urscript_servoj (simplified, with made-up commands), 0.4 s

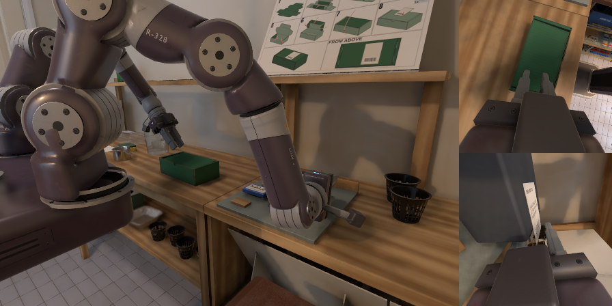R joints 44 21 81 60 -53 -68 -75, 513 -398 878, 98 8 -18, 18 1 98, 40. L joints 16 30 31 78 47 56 -134, 507 176 906, 10 -60 -79, -99 -10 -5, 25. Torso joints 662. Base. Camera -79 -604 1134, 72 64 -27, 66 -75 -3
right: servoj([0.7697, 0.3738, 1.4083, 1.0398, -0.9183, -1.1876, -1.3078])
right: rq_move(146)
left: servoj([0.2794, 0.5280, 0.5496, 1.3539, 0.8164, 0.9778, -2.3348])
left: rq_move(187)
set_torso([0.662])
set_base([0.000, 0.000, 0.0000])

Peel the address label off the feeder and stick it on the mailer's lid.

right: servoj([0.7557, 0.3799, 1.4020, 1.0343, -0.9022, -1.1784, -1.3062])
left: servoj([0.2796, 0.5288, 0.5498, 1.3533, 0.8166, 0.9791, -2.3355])
set_base([0.000, 0.000, 0.0002])
